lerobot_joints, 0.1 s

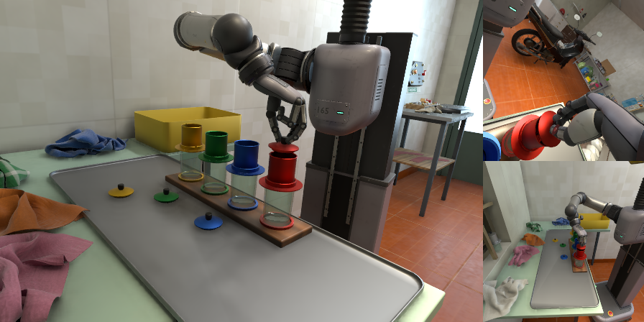R joints 113 43 74 110 -42 -58 -56, 387 15 195, -2 6 -100, -32 95 6, 5, tips 13 28 104, 20 45 105, 6 47 106, -8 35 47. Torso joints 753. Base. Camera 910 288 327, -78 -55 -30, -59 81 6
{"j1.pos": 113.0, "j2.pos": 43.2, "j3.pos": 74.0, "j4.pos": 109.9, "j5.pos": -41.8, "j6.pos": -58.1, "j7.pos": -55.9, "grip.pos": 7, "thumb_x.pos": 13.1, "thumb_y.pos": 28.1, "thumb_z.pos": 104.2, "index_x.pos": 20.0, "index_y.pos": 44.7, "index_z.pos": 104.9, "middle_x.pos": 5.8, "middle_y.pos": 47.4, "middle_z.pos": 105.6, "ring_x.pos": -8.2, "ring_y.pos": 35.3, "ring_z.pos": 47.3, "t1.pos": 752.6, "forward.pos": 0.0, "left.pos": 0.0, "turn_left.pos": 0.0}

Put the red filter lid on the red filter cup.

{"j1.pos": 112.9, "j2.pos": 43.2, "j3.pos": 74.1, "j4.pos": 109.9, "j5.pos": -41.8, "j6.pos": -58.1, "j7.pos": -56.0, "grip.pos": 0, "thumb_x.pos": 12.4, "thumb_y.pos": 40.1, "thumb_z.pos": 100.2, "index_x.pos": 18.8, "index_y.pos": 40.6, "index_z.pos": 103.5, "middle_x.pos": 4.8, "middle_y.pos": 39.9, "middle_z.pos": 101.8, "ring_x.pos": -8.1, "ring_y.pos": 34.7, "ring_z.pos": 47.9, "t1.pos": 752.6, "forward.pos": -0.1, "left.pos": 0.1, "turn_left.pos": 0.0}
